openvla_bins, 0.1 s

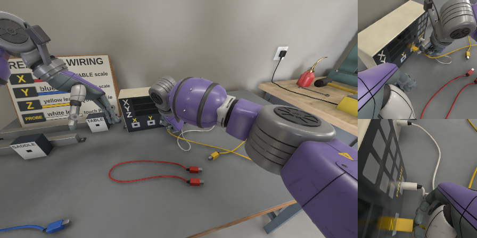R -55 35 561, -53 41 75, 83 45 33, 0, tips 17 36 106, 21 53 108, 6 45 63, -10 43 56. L -222 7 348, 27 96 1, -41 12 -90, 96, tips 15 12 123, 21 -106 124, 4 -106 125, -13 -107 122. Base. Camera 380, 0 -82 -58

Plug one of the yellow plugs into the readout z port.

128 128 128 128 128 128 0 128 126 130 128 129 129 128 128 128 128 128 128 128 128 128 128 128 128 255 128 128 128 128 128 128 128 128 128 128 128 128 128 128 128
